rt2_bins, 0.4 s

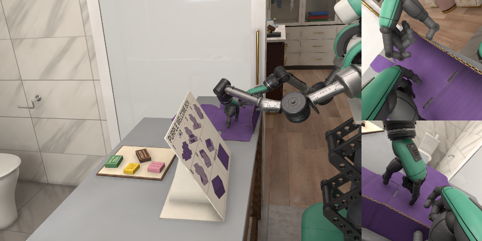R 501 -11 52, 18 15 -97, 98 -2 18, 30, tips 16 15 107, 16 77 107, 6 43 75, -10 40 66, -22 39 60. L 574 59 18, 7 1 -100, 21 98 2, 55, tips 15 1 124, 15 -95 126, 6 -44 74, -10 -40 67, -21 -39 60. Base. Camera 299 1531 645, 32 -87 -38, -95 -31 -8

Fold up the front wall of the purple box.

0 107 128 135 128 128 128 177 128 128 128 128 128 128 128 128 128 128 128 128 128 128 128 128 128 128 128 128 128 150 128 128 128 128 128 128 128 128 128 128 128 128 128 128 128 128 128 128
